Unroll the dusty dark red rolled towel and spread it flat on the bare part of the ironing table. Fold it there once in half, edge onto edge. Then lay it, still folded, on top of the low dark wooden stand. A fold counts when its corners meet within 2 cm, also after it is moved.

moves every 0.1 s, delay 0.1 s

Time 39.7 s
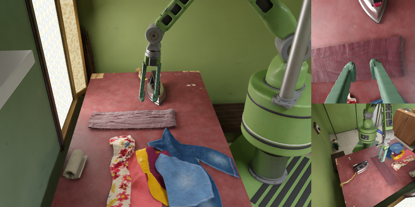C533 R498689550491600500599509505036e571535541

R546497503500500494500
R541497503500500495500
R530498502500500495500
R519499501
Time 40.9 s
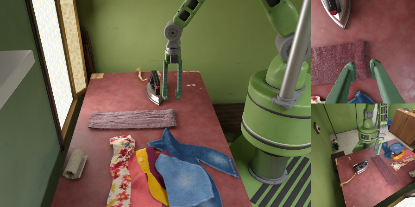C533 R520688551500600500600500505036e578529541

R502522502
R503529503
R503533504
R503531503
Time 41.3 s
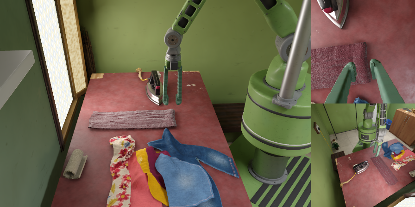C533 R521699553500600500600500505036e571536543

R502528502
R502525502
R501522502
R500517501
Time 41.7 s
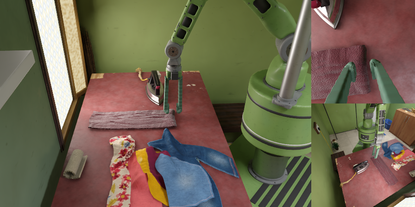C533 R522711554500600500600500505036e564543545

R500512500
R499508500
R500505500
hold
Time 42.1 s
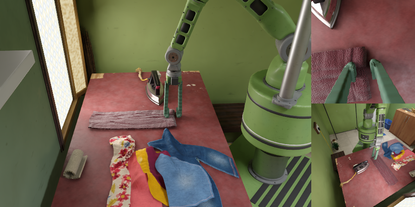C533 R522715554500600500600500505036e562545546

hold
hold
R500502500500501499464
hold
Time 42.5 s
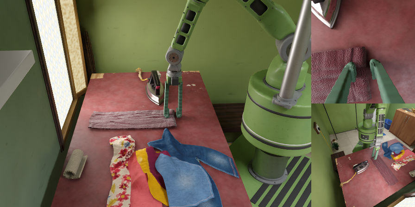C533 R522715554500600500600500504036e562545546

hold
hold
hold
hold
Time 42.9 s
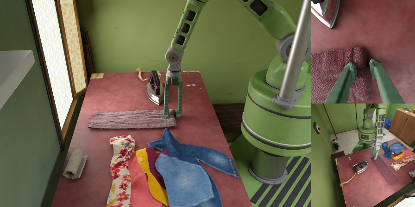C533 R522715554499600500600501504029e562545546

hold
hold
hold
hold
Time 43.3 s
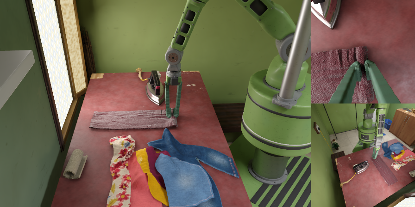C533 R522715554500600500600500504005e562545546

hold
hold
hold
hold
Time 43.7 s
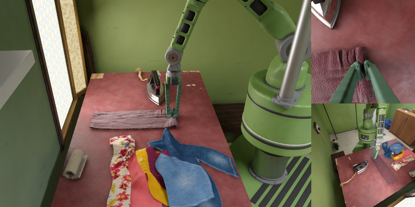C533 R522715554500600500600500504003e562545546

R501499499
R501494499
R499486500
R497478500
R496470500
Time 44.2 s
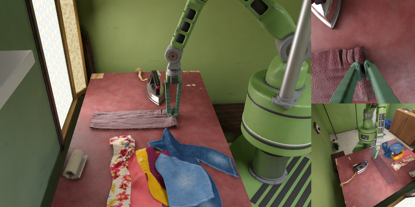C533 R521711554500600500600500504003e565541545

R495464500
R493458500
R491454500
R490451500500499500500
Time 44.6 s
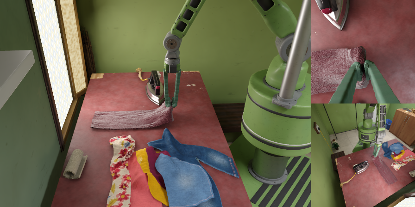C533 R519697554500600500600500504003e572534543

R489449500
R488448500
R489449500
R489451500
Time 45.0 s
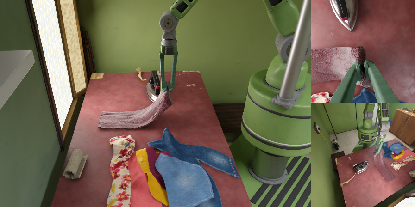C533 R514675554499600500600501505003e584525541

R490453500
R489453500
R489452500
R488452500
